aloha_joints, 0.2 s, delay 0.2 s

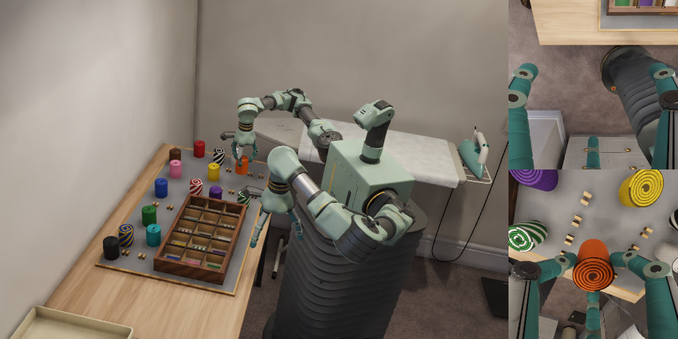R joints 67 96 -59 124 -123 117 -67, 293 -476 956, 0 0 -100, -55 -84 0, 48, tips 0 -32 147, 28 16 146, -28 16 147. L joints 117 37 -86 106 -110 129 -63, 422 163 1126, 0 1 -100, 0 -100 -1, 142, tips 0 82 147, 71 -41 147, -71 -41 147. Torso joints 321. Base. Camera 900 1118 2014, -32 -78 -54, -94 32 10
[2.047, 0.646, -1.502, 1.854, -1.912, 2.254, -1.105, 1.00, 0.000, 0.082, 0.147, 0.071, -0.041, 0.147, -0.071, -0.041, 0.147, 1.166, 1.676, -1.025, 2.172, -2.150, 2.049, -1.168, 0.34, 0.000, -0.032, 0.147, 0.028, 0.016, 0.146, -0.028, 0.016, 0.147, 0.321, 0.000, 0.000, 0.000]

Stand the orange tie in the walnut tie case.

[2.047, 0.647, -1.501, 1.856, -1.911, 2.254, -1.104, 1.00, 0.000, 0.082, 0.147, 0.071, -0.041, 0.147, -0.071, -0.041, 0.147, 1.250, 1.301, -0.976, 2.147, -2.373, 2.362, -1.044, 0.24, 0.000, -0.022, 0.144, 0.015, 0.009, 0.142, -0.015, 0.009, 0.142, 0.321, 0.000, 0.000, 0.000]
